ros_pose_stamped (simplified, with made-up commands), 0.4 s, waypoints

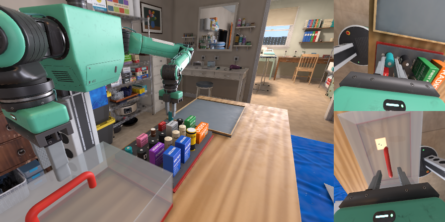R 364 -461 408, 0 1 -100, -97 25 0, 46. L 410 107 275, 0 1 -100, 96 -26 0, 25. Camera 627 -613 608, -29 88 -39, 95 31 -1
right_pose: {position: {x: 0.3643, y: -0.4612, z: 0.4084}, orientation: {x: -0.613, y: 0.790, z: 0.001, w: 0.003}}
right_gripper: {position: 0.0460}
left_pose: {position: {x: 0.4103, y: 0.1074, z: 0.2752}, orientation: {x: -0.794, y: -0.607, z: -0.004, w: 0.002}}
left_gripper: {position: 0.0252}

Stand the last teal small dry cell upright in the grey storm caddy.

right_pose: {position: {x: 0.3644, y: -0.4610, z: 0.4087}, orientation: {x: -0.613, y: 0.790, z: 0.001, w: 0.003}}
left_pose: {position: {x: 0.4065, y: 0.1028, z: 0.2686}, orientation: {x: -0.794, y: -0.608, z: -0.001, w: 0.000}}
left_gripper: {position: 0.0213}
